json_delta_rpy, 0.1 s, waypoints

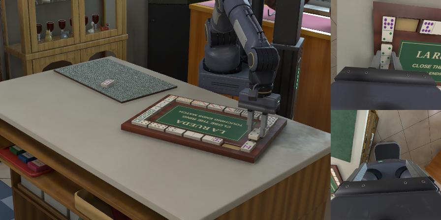R 308 3 316, 0 0 -100, 0 -100 0, 110. L -195 704 49, 0 -1 -100, 99 -13 0, 27. Base. Camera -447 2178 713, 32 -87 -38, -93 -35 3

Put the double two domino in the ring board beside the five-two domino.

{"right": {"position": {"x": 0.6, "y": 0.3, "z": -0.2}, "rotation": {"roll": 0.1, "pitch": 0.0, "yaw": 0.0}}, "left": {"position": {"x": 0.5, "y": 0.5, "z": -14.8}, "rotation": {"roll": 0.1, "pitch": 0.0, "yaw": -0.6}, "grip": 0.13}}
